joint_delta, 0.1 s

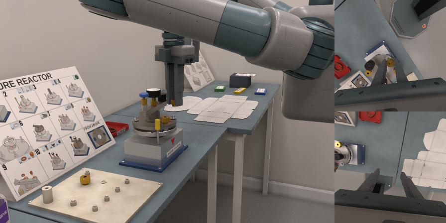R joints 122 35 -99 119 -63 86 -99, 474 -134 268, 0 0 -100, 0 -100 0, 70. L joints 111 36 -98 131 -74 83 157, 430 131 176, -1 1 -100, -90 44 1, 24. Torso joints 630. Base. Camera 42 1028 414, 40 -88 -27, -91 -41 -2

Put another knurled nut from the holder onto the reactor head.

R500501500501500500500500 L483491482497469484580476 B500500500
